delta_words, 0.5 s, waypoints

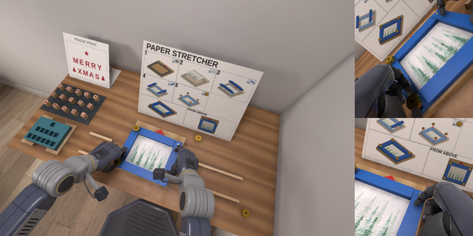R 5 623 152, -40 90 15, 35 0 94, 48, tips 16 4 124, 15 90 124, 6 43 74, -10 40 66, -22 39 59. L -195 637 149, 0 100 0, -55 0 -83, 11, tips 18 -29 107, 18 -64 108, 7 -45 70, -10 -41 62, -22 -40 56. Base. Camera 1470, 3 88 47, 100 -4 0

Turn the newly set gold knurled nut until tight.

R left 1 down 9 near 2 tipnear 1 close 15t498505500i499498500m500500500r500500500l500500500 L right 0 cw 1 close 11t493490498i506508497m500500499r500500500l501500499 B501500500
